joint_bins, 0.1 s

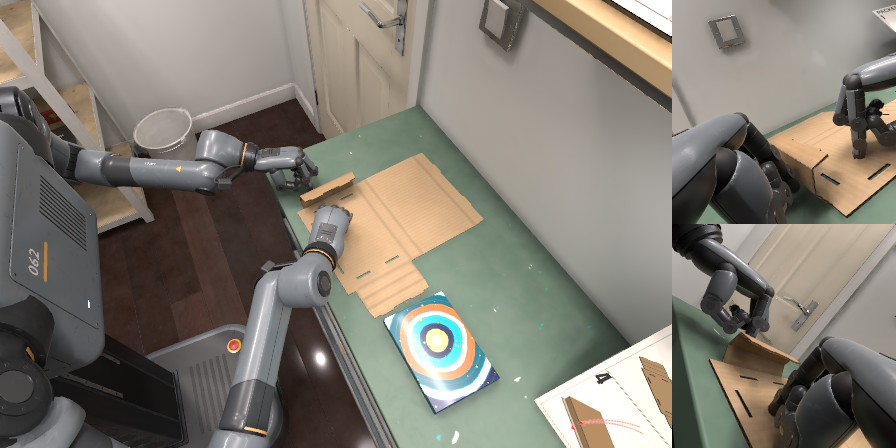R joints 21 38 -55 110 16 -22 25, 523 53 14, 32 42 -85, 52 67 53, 0, tips 24 44 81, 23 47 124, 6 44 75, -13 40 67. L joints -15 36 -23 125 8 -26 38, 508 159 23, 42 -40 -82, -87 9 -49, 0, tips 23 -44 81, 23 -45 123, 6 -44 75, -13 -40 67. Torso joints 653. Base. Camera 402 -411 756, 14 53 -84, 93 -36 -6

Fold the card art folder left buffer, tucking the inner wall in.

128 128 128 128 128 128 128 0 128 128 128 128 130 128 128 128 128 128 128 128 131 127 126 130 123 119 127 0 128 128 128 127 129 128 128 128 128 128 128 128 128 128 128 128
